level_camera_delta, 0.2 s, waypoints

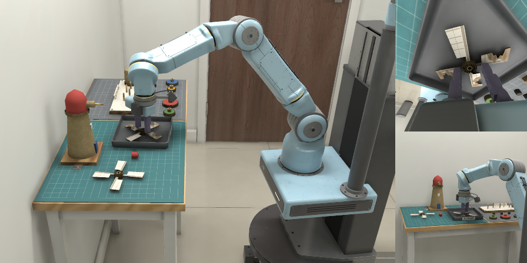R -146 662 1193, 0 100 0, -71 0 71, 35. Base. Camera 693, 1 49 87, 100 -2 0

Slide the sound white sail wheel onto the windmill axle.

R500481483496496505500
